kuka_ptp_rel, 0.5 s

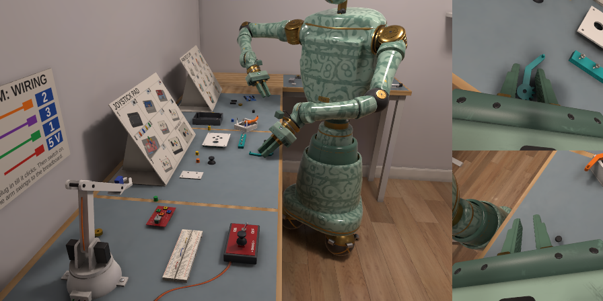R joints 74 90 -94 136 -84 41 -67, 321 -223 890, 12 70 -71, 99 -16 1, 20. L joints 59 18 -54 64 -152 47 -3, 711 98 815, 67 -36 -65, -47 -88 0, 28. Torso joints 282. Base. Camera 1619 846 1372, -63 -65 -43, -72 69 -1

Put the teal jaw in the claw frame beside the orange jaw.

L: PTP_REL {A1 0.60, A2 0.62, A3 -0.37, A4 1.17, A5 0.49, A6 1.42, A7 -0.51}
L: GRIP(0.0)
